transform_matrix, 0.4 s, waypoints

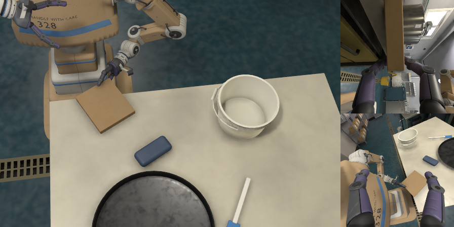R 280 18 463, 2 84 -55, 92 -23 -31, 126, tips 0 -74 146, 0 74 147. L 246 104 13, 78 -63 0, 0 0 100, 22, tips 0 18 147, 0 -20 147. Camera 1212 210 1529, -46 10 -88, 14 99 4
right matrix: 0.384 0.923 0.018 0.280 0.502 -0.225 0.835 0.018 0.775 -0.311 -0.550 0.463; gripper: 0.126; thumb: 0.000 -0.074 0.146; index: 0.000 0.074 0.147
left matrix: 0.632 0.002 0.775 0.246 0.775 -0.003 -0.632 0.104 0.001 1.000 -0.004 0.013; gripper: 0.022; thumb: 0.000 0.018 0.147; index: 0.000 -0.020 0.147

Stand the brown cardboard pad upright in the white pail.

right matrix: 0.383 0.923 0.019 0.280 0.501 -0.225 0.835 0.019 0.776 -0.311 -0.549 0.463
left matrix: 0.643 0.006 0.766 0.246 0.766 0.001 -0.643 0.104 -0.005 1.000 -0.004 0.013; gripper: 0.002; thumb: 0.000 -0.012 0.130; index: 0.000 0.024 0.120
